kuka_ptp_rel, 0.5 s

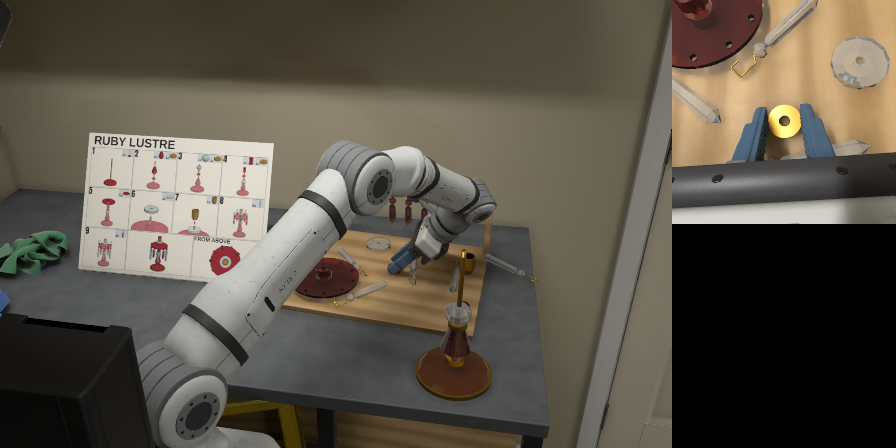R joints 33 56 65 37 82 48, 666 -227 850, 6 66 -75, 100 -8 1, 30. Torso joints 426. Camera -516 -348 1607, 85 18 -49, 20 -98 -2

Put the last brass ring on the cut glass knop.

PTP_REL {A1 3.10, A2 -8.16, A3 7.89, A4 1.06, A5 -1.32, A6 1.62}
GRIP(1.4)
